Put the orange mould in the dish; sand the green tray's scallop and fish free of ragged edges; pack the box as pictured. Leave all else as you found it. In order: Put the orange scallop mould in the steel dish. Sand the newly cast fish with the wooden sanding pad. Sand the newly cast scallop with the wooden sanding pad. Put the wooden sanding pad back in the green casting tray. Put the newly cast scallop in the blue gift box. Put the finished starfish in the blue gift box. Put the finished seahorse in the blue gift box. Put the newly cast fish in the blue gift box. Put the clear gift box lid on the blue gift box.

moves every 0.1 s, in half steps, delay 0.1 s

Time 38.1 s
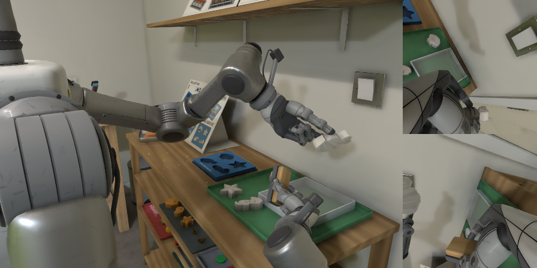C518 R546585405481473594574559532020t515526634i515576635m507549568r489546561e475623301 L567553403577533446480431430015t515470633i519428636m507452568r489453560e475561468

R498488489520510531500t504533488e480502496 Lt502472490
R498486489520512531500t504533488e482502495 Lt502472490
R498486491518512529500t504533488e488500489 Lt502472490
R498486491518510529500t503533488e491498487 Lt503472490
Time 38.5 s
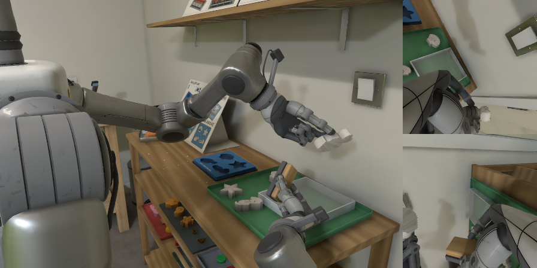C518 R547581403497457590563569535020t515526634i515576635m507549568r489546561e471623299 L567553403577533446480431430014t515470633i520428636m507452568r489453560e475561468

R496486490520510531500t503533488e485500498 Lt503472490i502534485
R498486489520510531500t503533488e478504506 Lt503472490
R498486491518512529500t503533488e481504506 Lt503472490
R498486491518512529500t503533488e486502502 Lt503472490
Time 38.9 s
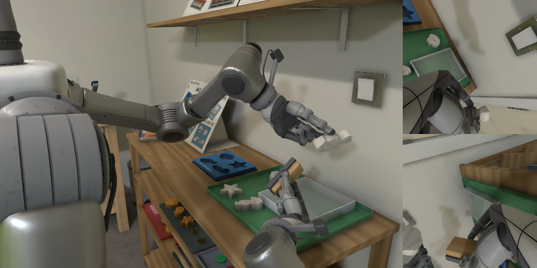C518 R548578400515446583549577541020t515526634i515576635m507549568r489546561e467623299 L567553403577533446480431430015t515470633i517428636m507452568r489453560e475561468

R496484490520510531500t503533488e487502504 Lt503472490
R496484490520510531500t503533488e485502508 Lt503472490
R498484491518510529500t503533488e484504515 Lt503472490
R498482491518510529500t503533488e483504520 Lt503472490
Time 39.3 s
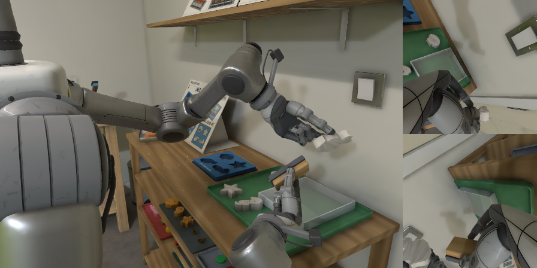C518 R549575398534440573535580549020t515526634i515576635m507549568r489546561e463624301 L567553403577533446480431430015t515470633i517428636m507452568r489453560e475561468

R498484491517510528500t503533488e485504519 Lt503472490
R496486493514508525500t503533488e489502515 Lt503472490
R496490496510506518500t503533488e497502508 Lt503472490
Rt503533488 Lt503472490
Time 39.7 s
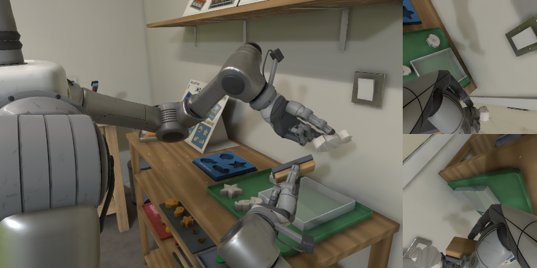C518 R549573396549441564524579556020t515526634i515576635m507549568r489546561e460624303 L567553403577533446480431430015t515470633i517428636m507452568r489453560e475561468

Rt503533488 Lt503472490
Rt502533488 Lt503472490
Rt502533488 Lt503472490
Rt502533488 Lt503472490
Rt502533488 Lt503472490
R496498501t502533488 L494496503t503472490
Rt502533488 Lt503472490
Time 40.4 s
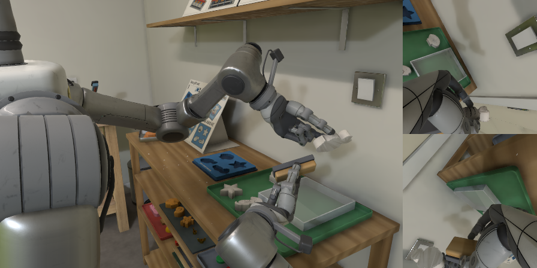C518 R549573396549440564523579556020t515526634i515576635m507549568r489546561e460624303 L567553403577533446480431430015t515470633i517428636m507452568r489453560e475561468

R496496501t502533488 Lt503472490
Rt502533488 Lt503472490
Rt502533488 Lt503472490
Rt502533488 L493500501t502472490
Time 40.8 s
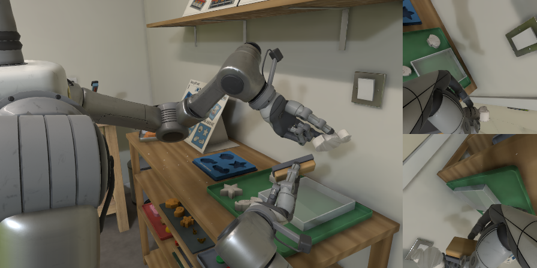C518 R549573396549441564523579556020t515526634i515576635m507549568r489546561e460624304 L566553404577533446480431430015t515470633i517428636m507452568r489453560e475561468

Rt502533488 L476510506501502501500t502472490
Rt502533488 L457520509t502472490
Rt502533488 L440528514501502501500t502472490
Rt502533488 L431530513503502503500t502472490
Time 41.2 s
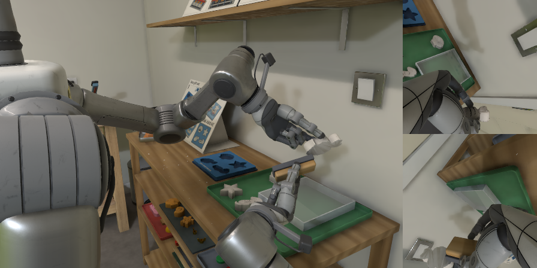C518 R549573396549440564523579556020t515526634i515576635m507549568r489546561e460624303 L559557405576534445480432430015t515470633i517428636m507452568r489453560e470565472

Rt501533488 L438530512503502503500t502472490
Rt501533488 L450528507t502472490
Rt501533488 L465522500501502501500t502472490
Rt501533488 L478518496t502472490e487518501
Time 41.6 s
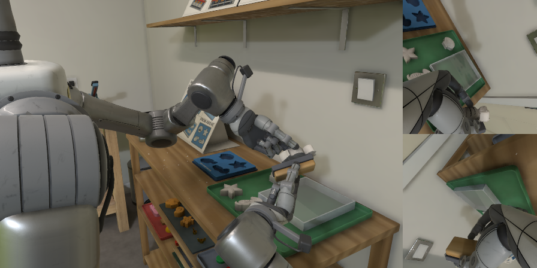C518 R549573396549441564523579556020t515526634i515576635m507549568r489546561e460624303 L548563407575536445480432429015t515470633i517428636m507452568r489453560e464569477

Rt501533488 L485516492t502472490
Rt501532488 L483518491t502472490
Rt501533488 L462522491t502472490
Rt501532488 L446524494t502472490e476506519
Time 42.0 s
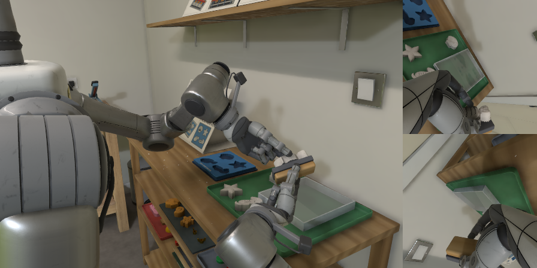C518 R549573395549441564523580556020t515527634i515576635m507549568r489546560e460624303 L544567406576536445480433429015t515471633i518428636m507452568r489453560e461573477

Rt501532488 L485508495t502472490e498478518
Rt501532488i506467488 L538490498t502472490
Rt501532488 L571480498t502472490
R498496504t500532488 L568480495t502472490
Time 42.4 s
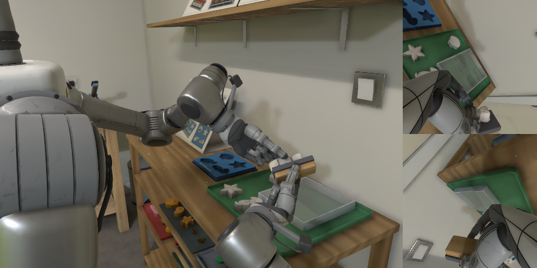C518 R549573396549441564524580556020t515527634i518576635m507549568r489546561e460624303 L548566406575536445480433429015t515471633i517428636m507452568r489453560e463567479

Rt501532488i503468488 L514494495t502472490
Rt501532489 L456510496t502473490
Rt501533488i502469489 L424520496t502473490
Rt501533488 L429518496t502473491
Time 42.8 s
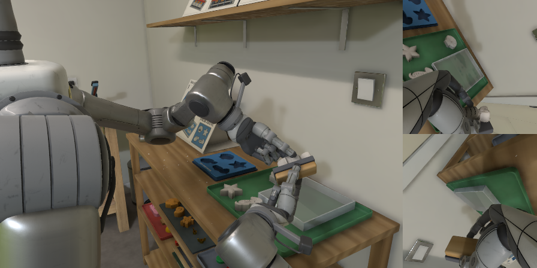C518 R549573396549441564523580556020t515526634i518576635m507549568r489546560e460624303 L544567406576536445480433429015t515471633i518428636m507452568r489453560e462568480

Rt501533488 L483506496t502472491
Rt501533488 L541490495t502473491
Rt501533488 L572480497t502472490e534482475
Rt501533488 L568480495t502472490
